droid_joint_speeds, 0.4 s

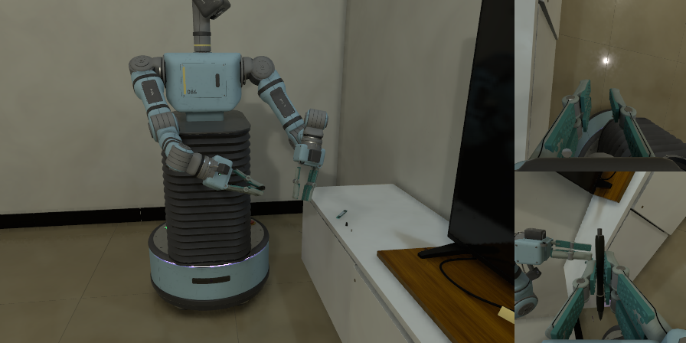R joints 50 -16 35 -126 80 -25, 487 137 599, -6 90 -43, 45 -36 -82, 9. L joints 19 28 103 43 -103 22, 433 282 557, 28 -24 -93, 14 -95 28, 26. Torso joints 37. Camera 1545 0 963, -95 12 -28, 13 99 0

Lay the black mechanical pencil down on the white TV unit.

[0.00, 0.00, 0.00, 0.00, 0.00, 0.00, 1.00, -0.13, -0.39, 0.64, -0.08, -0.02, 0.30, 0.78, 0.000]
